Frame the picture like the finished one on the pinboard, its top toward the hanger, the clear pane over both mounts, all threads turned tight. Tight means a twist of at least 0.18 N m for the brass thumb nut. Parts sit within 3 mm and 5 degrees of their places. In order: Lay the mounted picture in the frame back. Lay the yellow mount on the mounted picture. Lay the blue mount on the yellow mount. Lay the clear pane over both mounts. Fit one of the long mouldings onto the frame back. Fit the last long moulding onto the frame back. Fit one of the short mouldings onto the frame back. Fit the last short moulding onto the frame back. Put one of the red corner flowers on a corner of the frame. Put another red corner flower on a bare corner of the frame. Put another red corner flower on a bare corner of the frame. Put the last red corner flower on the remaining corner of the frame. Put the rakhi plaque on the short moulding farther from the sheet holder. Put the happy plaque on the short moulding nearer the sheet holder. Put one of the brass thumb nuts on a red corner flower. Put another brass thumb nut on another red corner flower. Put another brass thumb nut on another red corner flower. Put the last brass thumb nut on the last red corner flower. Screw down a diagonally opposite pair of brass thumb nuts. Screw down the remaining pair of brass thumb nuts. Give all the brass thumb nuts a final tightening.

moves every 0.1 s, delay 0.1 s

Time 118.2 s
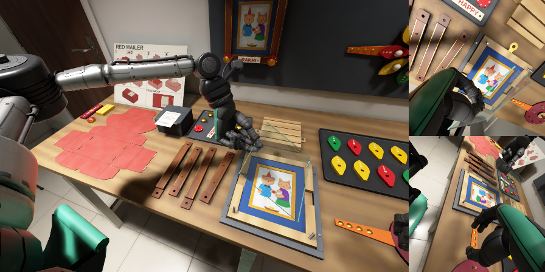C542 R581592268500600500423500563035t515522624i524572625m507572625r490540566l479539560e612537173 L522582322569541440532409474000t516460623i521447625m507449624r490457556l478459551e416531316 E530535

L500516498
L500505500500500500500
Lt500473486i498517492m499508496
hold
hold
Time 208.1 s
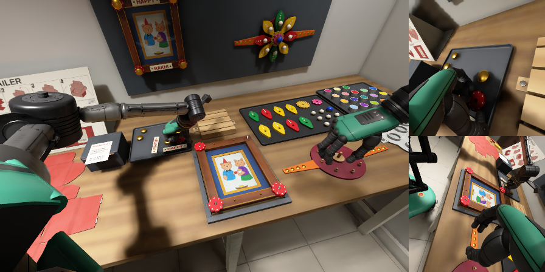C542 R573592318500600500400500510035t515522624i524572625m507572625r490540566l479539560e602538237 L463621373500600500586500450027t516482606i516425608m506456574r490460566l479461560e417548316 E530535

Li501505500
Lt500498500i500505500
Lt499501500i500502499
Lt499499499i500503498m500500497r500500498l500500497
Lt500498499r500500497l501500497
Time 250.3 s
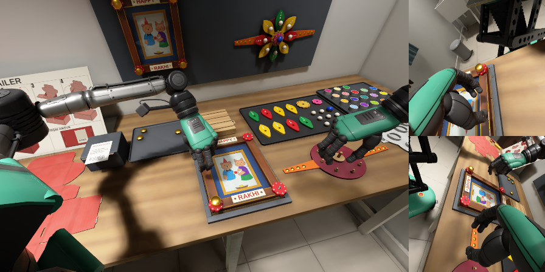C542 R573591318500600500400500510035t515522624i524572625m507572625r490540566l479539560e602538237 L483599330500600499440500580033t515477625i524429626m507430626r490460563l478460557e404542309 E530535

L478500551501455499500r500500502
L478500551500455499500
L478500551501455500500l501500501
L478500551501455500500
L479499551501455500500
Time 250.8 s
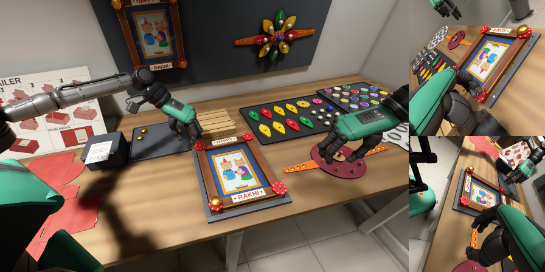C542 R573591318500600500400500510035t515522624i524572625m507572625r490540566l479539560e602538237 L471599358500600500400500506032t515476625i524429626m507430626r490460566l479460559e394540300 E530535

L479500551500455500500
L479501550500456500500
L480503549501458500500
L485509538501467500500
L493520521501481500500
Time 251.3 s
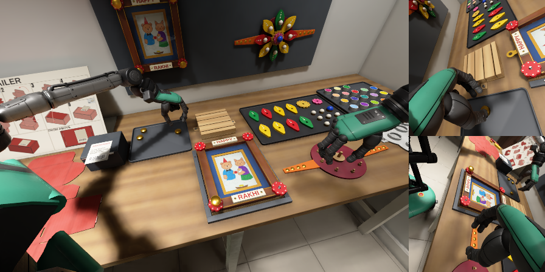C542 R573591318500600500400500510035t515522624i524572625m507572625r490540566l479539560e602538237 L462599381501600500418501442032t515476625i524429626m507430626r490460566l479460559e393540300 E530535

L498522507501492501500
L500514501
hold
hold
hold
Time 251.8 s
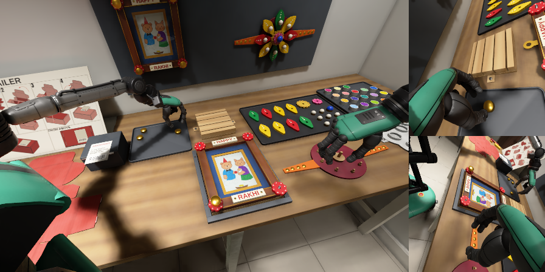C542 R573591318500600500400500510035t515522624i524572625m507572625r490540566l479539560e602538237 L460606384501600500426501433032t515476625i524429626m507430626r490460566l479460559e395541301 E530535

hold
hold
L500508501e502498502
L499517501
L499522501
L499522501
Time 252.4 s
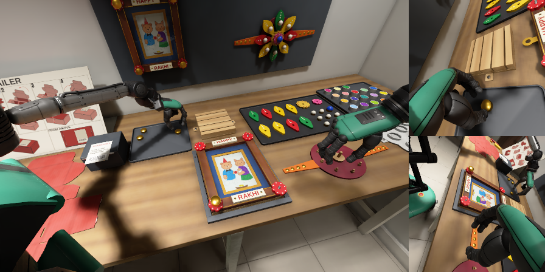C542 R573591318500600500400500510035t515522624i524572625m507572625r490540566l479539560e602538237 L460610385501600500426501433032t515476625i524429626m507430626r490460566l479460559e396541302 E530535

L500518501
L500513500
hold
hold
hold
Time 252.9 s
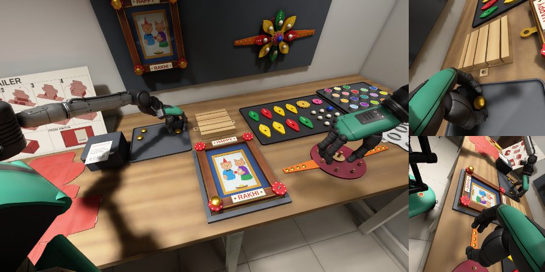C542 R573591318500600500400500510035t515522624i524572625m507572625r490540566l479539560e602538237 L460616385501600500426501433032t515476625i524429626m507430626r490460566l479460559e397543303 E530535

L500501500t500501500
hold
Lt500495500i500507500m500506500
hold
Li500508500m500506500
Lt500493499i500508499m500506499
Li500507499m500506499
Lt500498500i500507500m500501500
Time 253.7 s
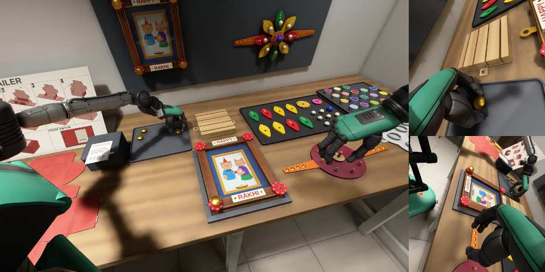C542 R573591318500600500400500510035t515522624i524572625m507572625r490540566l479539560e602538237 L460616385501600500426501433022t515474625i524438626m507437626r490460566l479460559e397543304 E530535

Lt500494498i499502499m499501499
Lt500489497i499503498m499503498r500500497l500500498
L500494500t501487497
L500479500t501488498m500503499l500500497
L504462500500497500500t501491498i499504499r500500497
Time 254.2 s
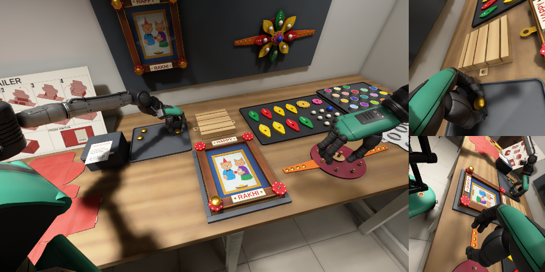C542 R573591318500600500400500510035t515522624i524572625m507572625r490540566l479539560e602538237 L460616385500600500426500433019t515473624i524440625m506438625r490460564l479460558e397543303 E530535

L510452496500493500500t500494499l500500498
L522458492500486500500t500493499r500500497l500500498
L535476488500477500500t500492498r500500497l500499498
L545492486499471500500t501490498i499505499m500505499l500499498
L553499485499465500500r499499498l500499498
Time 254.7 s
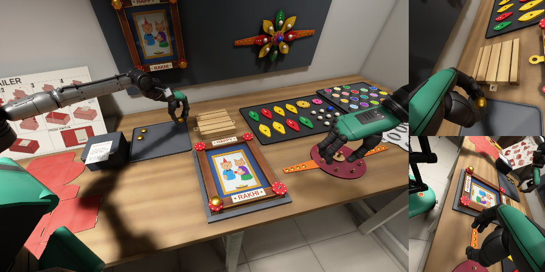C542 R573591318500600500400500510035t515522624i524572625m507572625r490540566l479539560e602538237 L468599382500600500439500421019t515473625i524440625m506438625r491460560l479460555e396540302 E530535

L558499484500461500500m500505498r499499498l500499498e541502531
L562499482501458500500i499505498l500499498e554502535
L564498481501457500500e570504536
L565499480500456500500r500499499e583506532
L565500480500456500500
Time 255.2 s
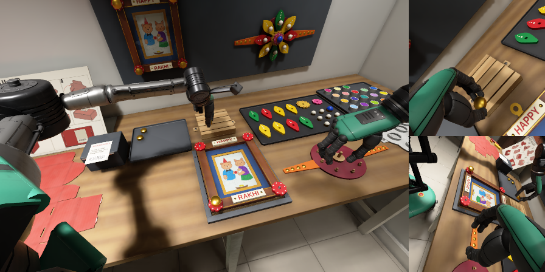C542 R573591318500600500400500510035t515522624i524572625m507572625r490540566l479539560e602538237 L496598374501600501500501400019t515473625i524440625m506438625r490459557l478458552e417541316 E530535

L563500481500457501500
L560501481500460501500
L544507485500470500500
L524516491500484500500
L507516497500494500500
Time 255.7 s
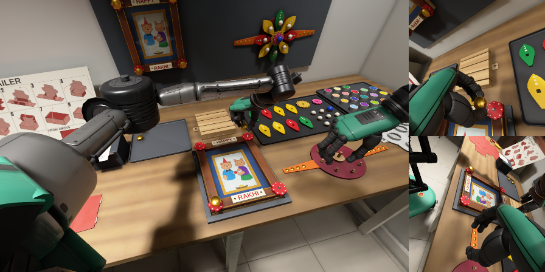C542 R573591318500600500400500510035t515522624i524572625m507572625r490540566l479539560e602538237 L525599365500600501563501423019t515473625i524440625m506438625r490458556l478458551e459546321 E530535

L500508499i499504499m500504499r500499499
Lt500492498i500503499m500503499r500499500
L500500499r500500501l501500501
Ll501501501
Lr500500501
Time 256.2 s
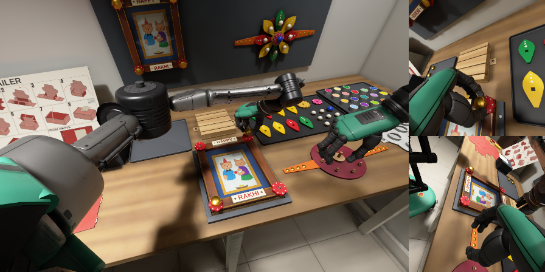C542 R573591318500600500400500510035t515522624i524572625m507572625r490540566l479539560e602538237 L527603364500600501567501426019t515473625i524440625m506438626r490458557l478458552e463548320 E530535

hold
L500501501
L501503501499500501500
L502505501e506498499
L501504500
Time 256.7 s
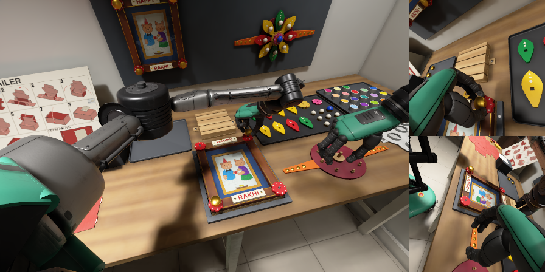C542 R573591318500600500400500510035t515522624i524572625m507572625r490540566l479539560e602538237 L527604365499600500567501426019t515473625i524440625m506438626r490458558l479459552e464548320 E530535

L500503501
L499502500
L500502500
Lt501492498i499504499m500504498r500500501l500500501
L500502500500506500500t501491498
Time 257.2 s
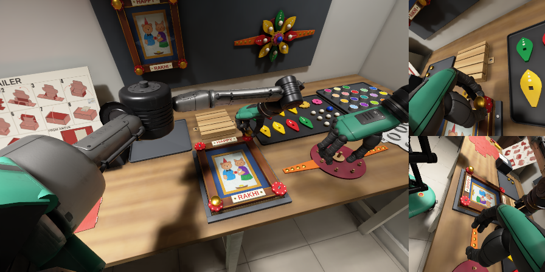C542 R573591318500600500400500510035t515522624i524572625m507572625r490540566l479539560e602538237 L528605365499600500567501426019t515473625i524440625m506438625r490458558l479459552e465548320 E530535

L500501499500514500500t502490498i499505499r500500499l500500499
L500501499500527500500m500504499l500499498
L500501500500539500500t501490498r500499498
L500501500500548500500e455492506
L500501499500553500500
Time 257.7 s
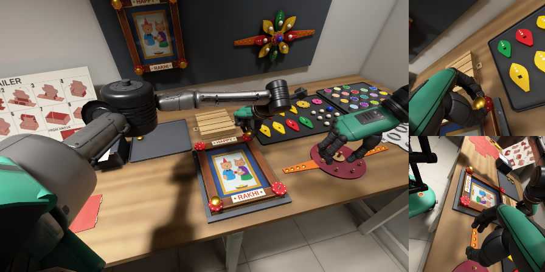C542 R573591318500600500400500510035t515522624i524572625m507572625r490540566l479539560e602538237 L528605365499600501532501405019t516473625i524440626m507438625r490457557l478458551e456547321 E530535

L500501499500555500500
L500501499500555500500
L499501499500550500500e464495496
L500499499500543499500
L500498499500529499500
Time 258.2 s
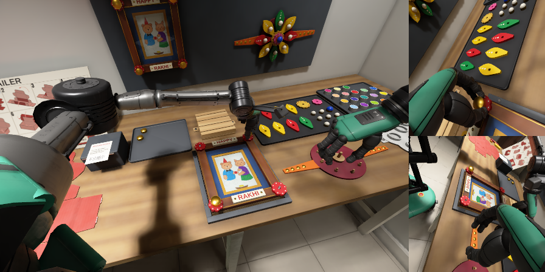C542 R573591318500600500400500510035t515522624i524572625m507572625r490540566l479539560e602539237 L528606364498600502447500415018t517472625i524441626m507438625r490457556l478458551e435545321 E530535

L500498500500514499500t498490497m499505498
Lt498493498i499503499m500504499
Lt498492498
Lt498491498r500500501l500500501
Lt499494499i500502499m500503499
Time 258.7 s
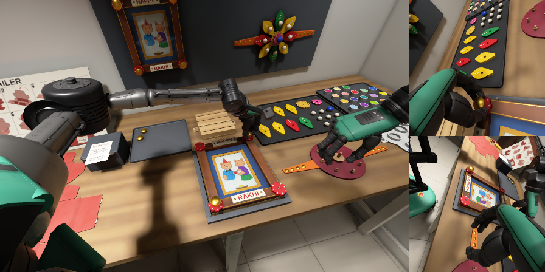C542 R573592318500600500400500510035t515522624i524572625m507572625r490540566l479539560e602538237 L528606364499600501432501427019t517473625i524441626m507438626r490457556l478458551e431544321 E530535

Lt500499500i500501500m500501500r500500499l501500500
L500498500t500501500i500499500m500499500r500500499l500500499
Lt500501500i500498500m500498500
L498494500t500502500i500497500m500498500
L495483500500501500500t500502500i500497500m500497500
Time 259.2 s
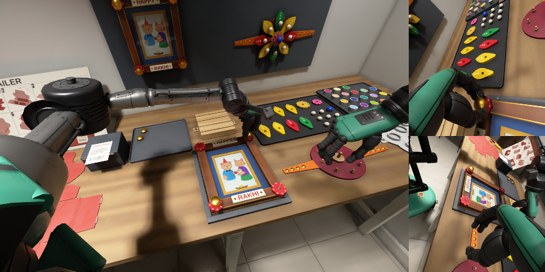C542 R573592318500600500400500510035t515522624i524572625m507572625r490540566l479539560e602538237 L528606364500600502432501426022t517475625i524439626m507437626r490457556l478458551e431544321 E530535

L486476503500502500500t499505500i500492500m500494500r500501502l501501502
L466481508500503500500t499502500i500492500r500503503
L446493513500505500500t499500500r500502506l501502506
L435499515499506500500i500498500r500501504l500501504e453495482
L434500516499506500500e455495479
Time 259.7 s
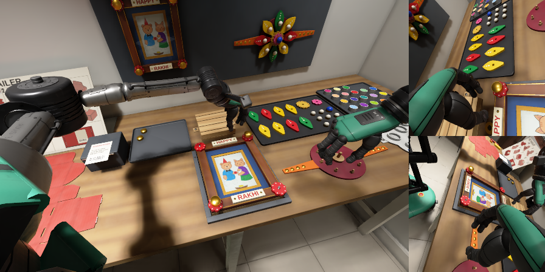C542 R573592318500600500400500510035t515522624i524572625m507572625r490540566l479539560e602538237 L513598368500600502428501430033t516478625i524430626m507430626r490460561l479460555e420541318 E530535

L435500516499506500500r500500502l500500502e459496477
L435500516500506500500e463498476
L435500516500506500500r500500502e469499477
L434500516499507500500r500500502l500500501e473498478
L435499516499507500500l500500501
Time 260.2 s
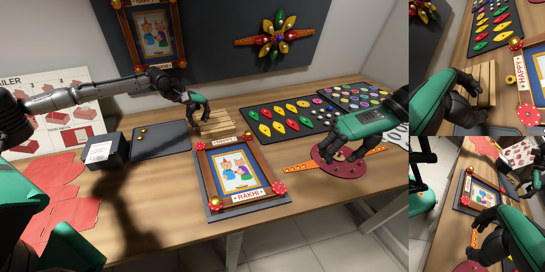C542 R573591318500600500400500510035t515522624i524572625m507572625r490540566l479539560e602539237 L480598376500600501421501438032t516477625i524430626m507430626r490460564l478460558e400540306 E530535

L435500516500507500500r500500502
L435500516500506500500l501501501
L434500515500506500500
L435500515500506500500
L436500516500507501500
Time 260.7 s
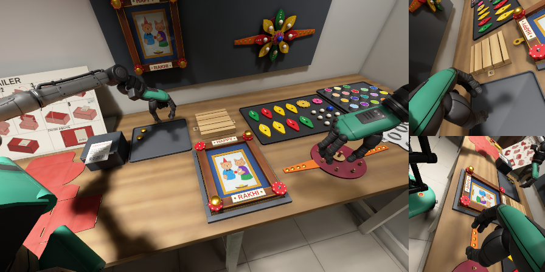C542 R573591318500600500400500510035t515522624i524572625m507572625r490540566l479539560e602538237 L448598383501600501415501447032t516477625i524430626m507430626r491460566l479461559e392539298 E530535

L437502515499507501500
L446506514500506500500
L465518508
L485523504
L496517501
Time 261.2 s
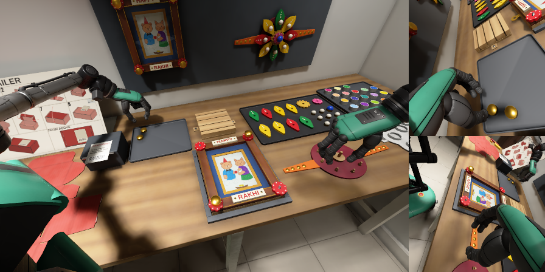C542 R573591318500600500400500510035t515522624i524572625m507572625r490540566l479539560e602538237 L423603390502600500411502455032t516477625i524430626m507430626r491460566l479461559e393540300 E530535

L500506500500500501500
hold
hold
L499508500
L499516500
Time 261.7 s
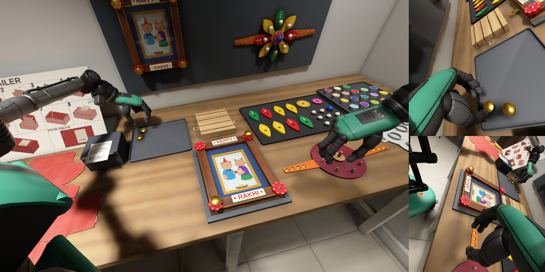C542 R573591318500600500400500510035t515522624i524572625m507572625r490540566l479539560e602538237 L423605390501600500411501455032t516477625i524430626m507430626r491460566l479461559e394541301 E530535

L499522500
L500521500
L500518499e505502506
L500513500
L499506500
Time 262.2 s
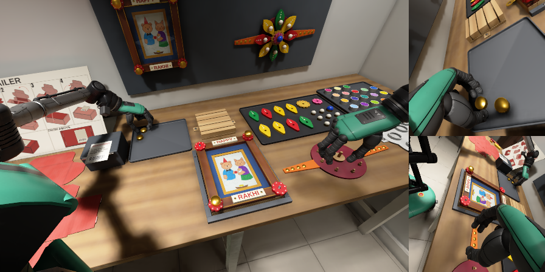C542 R573591318500600500400500510035t515522624i524572625m507572625r490540566l479539560e602538237 L422616390501600500411501455032t516477625i524430626m507430626r491460566l479461559e396544302 E530535

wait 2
L500501500t500500499
hold
Lt500494500i500506500m499506500
Lt500495500
Li500506499m500506499
Lt500495500i500506500m500506500
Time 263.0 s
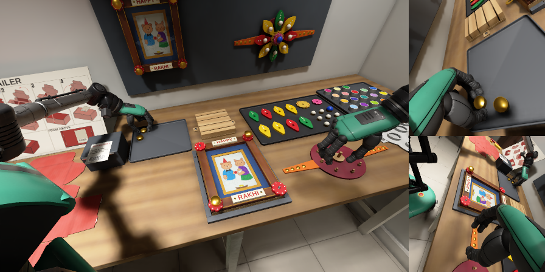C542 R573591318500600500400500510035t515522624i524572625m507572625r490540566l479539560e602538237 L422616390501600500411501455025t515474625i524434626m506434626r491460566l479461559e397544303 E530535

Lt500495500i500506500m500506500
Lt500498500i499500500m500501500
Lt500493498i499501499m500502498r500500499l500500499
Lt501489497i499502498m500503497r500500497l500500497
Lt500490497l501500497
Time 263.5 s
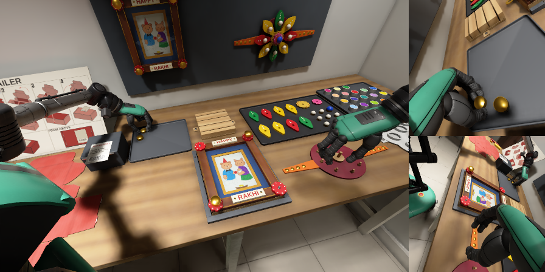C542 R573591318500600500400500510035t515522624i524572625m507572625r490540566l479539560e602538237 L422616390501600500411501455022t515473625i524437626m506437626r491460566l479461559e397544303 E530535

Lt500489498i499505499m500506499r500500497
Lm500506499r500500497l501499497
Lt500490498
Li500504499r499500497l500500498
L501499500r499500497l500500498
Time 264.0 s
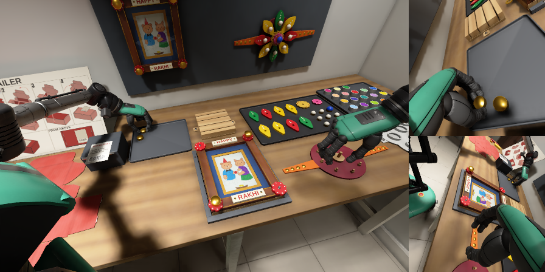C542 R573591318500600500400500510035t515522624i524572625m507572625r490540566l479539560e602538237 L422616390501600500411501455020t515473625i523438625m507438626r491460561l480460555e397544303 E530535

L501487500
L501473500t501491498i499503499m499505498r500499498l500499498
L504458498500499500500t501492498i499502499m499504498l500499499
L510453493500498500500r500498499l500499500
L526464482500494500500
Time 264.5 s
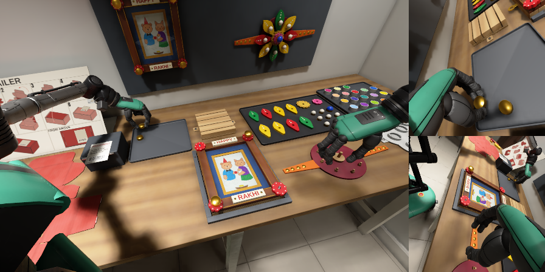C542 R573591318500600500400500510035t515522624i524572625m507572625r490540566l479539560e602538237 L423608390501600500411501454020t515472625i524438625m506437626r490459558l479460552e394541301 E530535

L541482471500489500500t500491498i500504499m500505498
L551496464500487500500t500490498
L553499463500486500500m500506498r500499499l500499499
L554500464499487499500i499504499
L554499464499487499500
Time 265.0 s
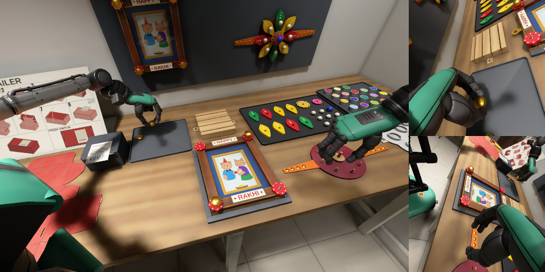C542 R573591318500600500400500510035t515522624i524572625m507572625r490540566l479539560e602538237 L442598377499600501420500440020t515472625i524438625m506437626r490458557l478459552e385537290 E530535

L554499464499486499500r500499499
L553500463500486499500
L553500464500486499500
L553500464500486500500
L553499464499486500500
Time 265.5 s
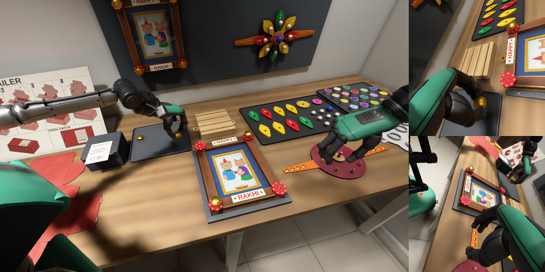C542 R573591318500600500400500510035t515522624i524572625m507572625r490540566l479539560e602538237 L468598359500600501436501423020t515472625i524438625m506437626r490457556l478458551e385537290 E530535

L553499465500486500500e525507531
L553500465500486500500
L553499465500486500500
L553500463499486500500
L553500464500486500500
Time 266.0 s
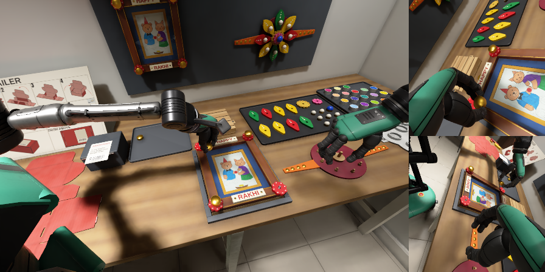C542 R573591318500600500400500510035t515522624i524572625m507572625r490540566l479539560e602538237 L494598341500600501457501410020t515472625i524438625m506437626r490457556l478458551e399541305 E530535

L553499464500486500500
L552499464500486500500e572511527
L552500464500487500500e576510520
L552500464500487500500e578509512
L550501465500487500500e575511504
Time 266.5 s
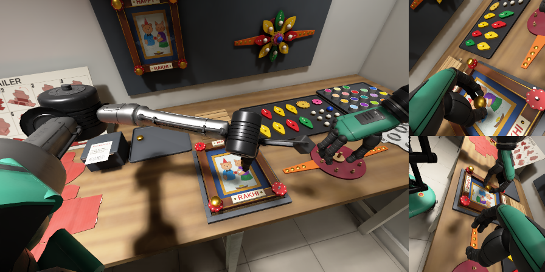C542 R573591318500600500400500510035t515522624i524572625m507572625r490540566l479539560e602538237 L520598323500600501479501402020t515472625i524438625m506437626r490457556l478458551e432547320 E530535

L545501469500489500500e567510496
L529509479500493500500e543510494
L514516490
L503514498500499499500
Lt501493498i500502499m500505498
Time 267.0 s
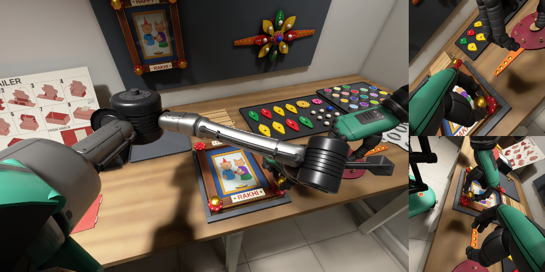C542 R573591318500600500400500510035t515522624i524572625m507572625r490540566l479539560e602538237 L538602311500600501495501400020t515472625i524438625m506437626r490457556l478458551e459552320 E530535

Lr500501501
Ll500501501
Lr500501502
L500501500
L500503501500500501500
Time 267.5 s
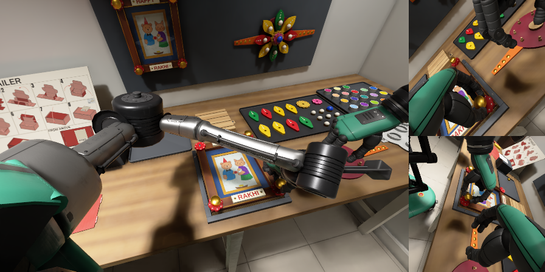C542 R573591318500600500400500510035t515522624i524572625m507572625r490540566l479539560e602538237 L538603311501600501495501400020t515472625i524438625m506437626r490458558l478459552e459553320 E530535

L500505501
L500505501
L500504500
L500503500
L500502500
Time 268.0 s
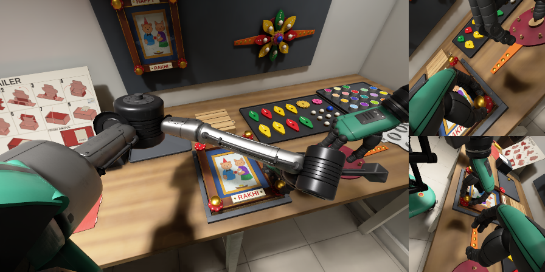C542 R573591318500600500400500510035t515522624i524572625m507572625r490540566l479539560e602538237 L538605311500600501495501400020t515472625i524438625m506437626r490458558l478459552e459554319 E530535

hold
L500500500500504500500
L500500500500512500500
L500500500499524500500
L500500500499536500500e467487506
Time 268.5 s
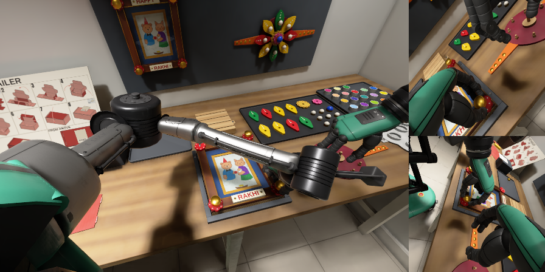C542 R573591318500600500400500510035t515522624i524572625m507572625r490540566l479539560e602538237 L539606311499600501485501401020t516473625i524438625m506438625r490458558l478459552e457554320 E530535

L499500500500546500500
L499500499500552500500t499491498i499503500
L499500499499555500500t499490498r499500499e456486500
L499500499499555499500t499489497i499505499m500505498
L499500500499551499500t499490498r500499498l501499499
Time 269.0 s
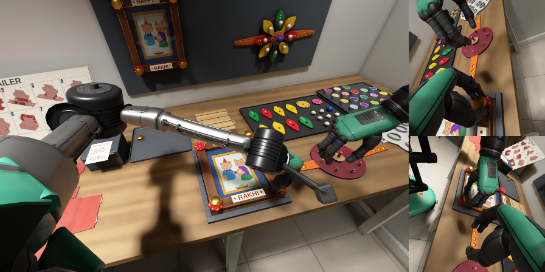C542 R573591318500600500400500510035t515522624i524572625m507572625r490540566l479539560e602538237 L539606311498600501417499444020t516472625i524437626m506437626r490458558l478459552e439548321 E530535

L499500500499544499500
L500500500499532499500t498491498l500499499
hold
L500500500500505500500
hold
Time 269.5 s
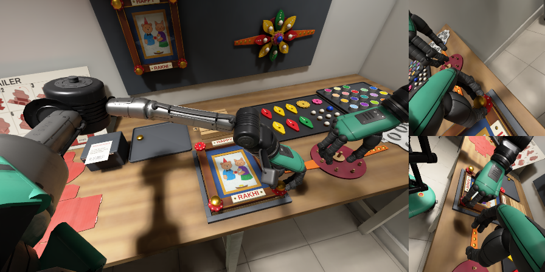C542 R573591318500600500400500510035t515522624i524572625m507572625r490540566l479539560e602538237 L538606311500600501400500496020t516472625i524438626m506437626r490457556l478458551e432544321 E530535

hold
Lt499493498i499503499m500504498e500497500
L500499500t500498500i500501500m500501500
L500498500t500501500i500499500m500499500
L499496500t500501500i500499500m500499500
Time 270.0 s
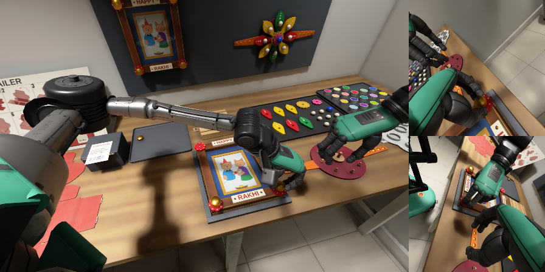C542 R573592319500600500400500510035t515522624i524572625m507572625r490540566l479539560e602538237 L539606311499600501400499497021t516473625i524437626m506437626r490457556l478458551e432543321 E530535

L497486502500499500500t500502500i500498500m500498500
L491476505500497500500t500502500i500498500m500498500
L474479515500492500500t500505500i500494500m500494500r500501501l500501501
L455490524500487500500t500503500m500495500r500502504l500500503
L443497532500484500500t499501500i500496500l500501504e445495479
